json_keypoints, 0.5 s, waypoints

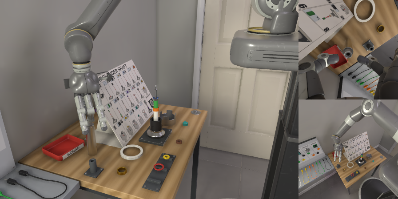R 630 232 941, 0 0 -100, -69 72 0, 47, tips 0 -36 158, 30 125 157, 0 34 160, -30 124 157. Base. Camera 140 885 1326, 33 -86 -38, -94 -35 -1
{"arm": {"points": [630.1, 232.8, 1061.1, 653.5, 208.4, 941.2, 607.2, 256.5, 941.0], "thumb": [0.0, -36.0, 157.9], "index": [30.3, 124.8, 156.8], "middle": [0.0, 34.1, 160.0], "ring": [-30.3, 124.3, 157.0]}, "base": [0.0, 0.0, 0.000]}

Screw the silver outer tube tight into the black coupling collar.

{"arm": {"points": [630.9, 233.6, 1009.2, 653.8, 209.6, 889.2, 607.5, 257.7, 889.3], "thumb": [0.0, -35.5, 157.7], "index": [30.3, 124.6, 157.6], "middle": [0.0, 34.2, 159.9], "ring": [-30.3, 124.1, 157.6]}}
